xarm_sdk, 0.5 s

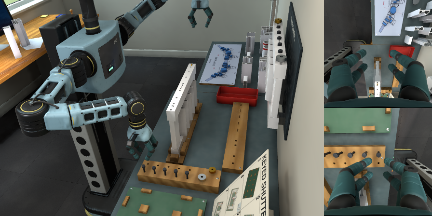R 357 -335 106, 0 0 -100, -100 -1 0, 25, tips 19 -20 131, 19 20 131, -19 20 131, -19 -20 131. L 439 383 350, 0 0 -100, 100 1 0, 50, tips 18 33 131, 19 -33 131, -19 -33 131, -19 33 131. Base. Camera 733 -1052 834, -30 77 -56, 95 30 -10
right.set_servo_cartesian([356.7, -335.3, 105.7, 179.9, -0.1, -89.4])
right.set_gripper_position(186)
right.move_thumb(18.6, -20.5, 131.3)
right.move_index(18.6, 20.2, 130.8)
right.move_middle(-18.6, 20.2, 130.8)
right.move_ring(-18.6, -20.4, 131.0)
left.set_servo_cartesian([438.6, 383.1, 349.7, 179.7, 0.2, 90.4])
left.set_gripper_position(377)
left.move_thumb(18.5, 32.8, 130.6)
left.move_index(18.6, -33.0, 131.4)
left.move_middle(-18.6, -33.3, 131.2)
left.move_ring(-18.6, 32.8, 130.6)
base.move(0.0, 0.0, 0.0)

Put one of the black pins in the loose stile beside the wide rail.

right.set_servo_cartesian([353.9, -332.3, 67.6, 180.0, -0.1, -89.4])
right.set_gripper_position(193)
right.move_thumb(18.6, -21.0, 131.7)
right.move_index(18.6, 20.9, 131.3)
right.move_middle(-18.6, 21.0, 131.1)
right.move_ring(-18.6, -20.9, 131.4)
left.set_servo_cartesian([437.6, 383.3, 350.1, 179.6, 0.2, 90.4])
left.move_thumb(18.5, 33.1, 130.1)
left.move_index(18.6, -32.9, 131.5)
left.move_middle(-18.6, -33.3, 131.3)
left.move_ring(-18.6, 32.7, 130.6)
